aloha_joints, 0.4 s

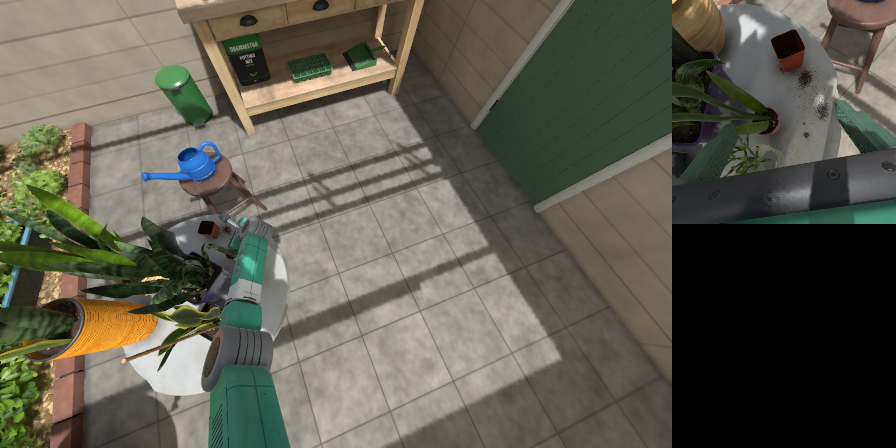R joints 124 -40 -110 46 5 -60 90, 498 398 724, 14 65 -74, 98 -22 0, 108. Torso joints 315. Camera 256 3 1523, 36 2 -93, 5 -100 0
[2.171, -0.706, -1.914, 0.795, 0.088, -1.039, 1.572, 0.99, 0.315]

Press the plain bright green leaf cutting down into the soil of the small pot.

[2.183, -0.711, -1.915, 0.768, 0.083, -1.020, 1.566, 0.99, 0.315]
